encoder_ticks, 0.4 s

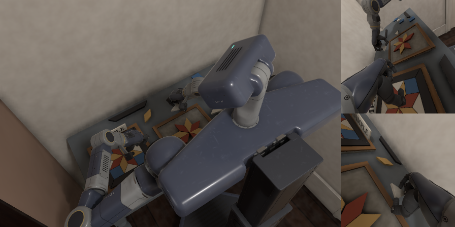R joints 39 47 -87 98 29 -65 32, 495 -50 46, 0 0 -100, 90 43 0, 17, tips 17 24 107, 18 69 108, 6 45 63, -10 43 56, -22 42 51. L joints 82 71 -102 107 98 -61 -56, 372 224 86, 0 -1 -100, -26 97 -1, 33, tips 16 -14 108, 16 -80 110, 6 -43 74, -10 -40 66, -22 -39 59. Torso joints 608. Base. Camera -238 335 1133, 54 -25 -81, -52 -85 -8
2495,2585,1053,3159,2375,1313,2413,17,17,24,107,18,69,108,6,45,63,-10,43,56,-22,42,51,2985,2854,887,3269,3168,1354,1410,33,16,-14,108,16,-80,110,6,-43,74,-10,-40,66,-22,-39,59,608,0,0,2048

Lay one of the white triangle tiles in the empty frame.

2429,2458,1021,3253,2103,1084,2738,2,18,32,104,19,61,105,6,45,63,-10,43,57,-21,41,51,2984,2854,886,3268,3168,1355,1410,33,15,-14,108,16,-80,110,6,-44,74,-10,-40,66,-21,-39,59,608,0,0,2048
